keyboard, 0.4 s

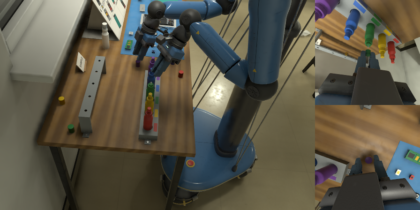R -22 826 1049, -30 94 -16, -47 0 88, 34. L 55 715 817, -45 86 -23, 47 0 -88, 13. Base. Camera 891, 6 74 67, 100 -8 0

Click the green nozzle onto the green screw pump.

R> a1 f26 w1 L> a18 f17 s11 x13
